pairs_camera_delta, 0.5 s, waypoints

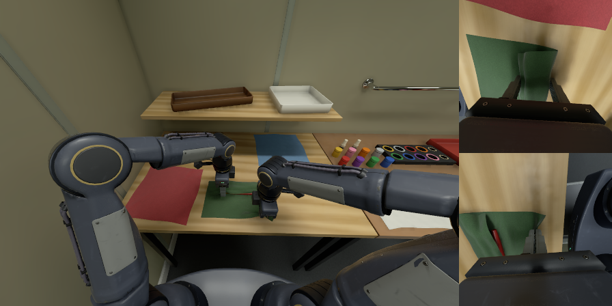R 118 216 553, 0 74 67, -3 67 -74, 2. L -25 142 639, 0 74 67, 2 -67 74, 57. Base. Head 0 42. Camera 549, 0 -74 -67

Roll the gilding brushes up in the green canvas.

R: position x=+0 y=-38 z=-13 rotation rx=+0.2 ry=+0.0 rz=+0.0 grip=+1 | L: position x=+0 y=+0 z=+0 grip=-5 | head pan=+0.0 tilt=+0.1
